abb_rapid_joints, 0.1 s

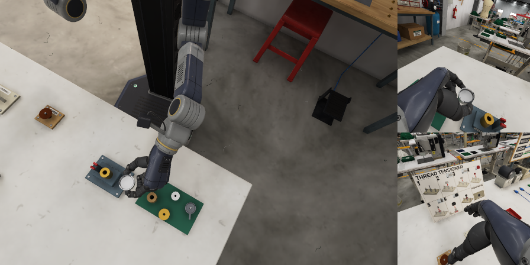R joints -4 8 21 143 1 -103 50, 395 -255 279, 44 40 -80, 59 -80 -7, 96, tips 15 -12 123, 21 106 124, 4 106 125, -13 107 122, -28 104 102. L joints -60 1 76 98 34 -50 21, 529 196 117, 38 -65 -65, -86 -51 1, 20, tips 15 -23 124, 15 -72 125, 6 -44 65, -10 -41 58, -22 -41 53. Torso joints 656. Base. Camera 571 343 724, -36 -3 -93, -33 94 9
T_ROB_R: MoveAbsJ [-4.3,7.5,21.4,142.8,1.0,-103.3,49.8], vmax, fine, tool0;
T_ROB_R: g_MoveTo 96.0;
T_ROB_R: Set_thumb [14.9,-12.0,123.1];
T_ROB_R: Set_index [21.1,105.6,124.2];
T_ROB_R: Set_middle [3.9,106.3,125.3];
T_ROB_R: Set_ring [-12.6,106.7,121.6];
T_ROB_R: Set_little [-28.2,104.3,102.2];
T_ROB_L: MoveAbsJ [-59.7,1.0,75.8,98.5,33.9,-49.9,21.3], vmax, fine, tool0;
T_ROB_L: g_MoveTo 19.9;
T_ROB_L: Set_thumb [15.4,-23.0,123.9];
T_ROB_L: Set_index [15.3,-72.2,125.1];
T_ROB_L: Set_middle [6.3,-43.7,65.5];
T_ROB_L: Set_ring [-9.6,-40.7,57.7];
T_ROB_L: Set_little [-21.5,-40.6,52.7];
Set_torso [656.2];
Set_base [0.0,0.0,0.0];

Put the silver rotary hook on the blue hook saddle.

T_ROB_R: MoveAbsJ [-4.2,7.6,21.4,142.6,1.1,-103.2,49.8], vmax, fine, tool0;
T_ROB_L: MoveAbsJ [-65.3,-6.0,66.4,101.3,24.6,-42.7,41.2], vmax, fine, tool0;
T_ROB_L: g_MoveTo 5.5;
T_ROB_L: Set_thumb [16.3,-34.7,121.6];
T_ROB_L: Set_index [17.0,-58.3,122.1];
T_ROB_L: Set_middle [6.3,-43.7,63.5];
T_ROB_L: Set_ring [-9.7,-41.0,57.1];
T_ROB_L: Set_little [-21.4,-41.2,51.4];
Set_base [0.0,-0.2,0.0];
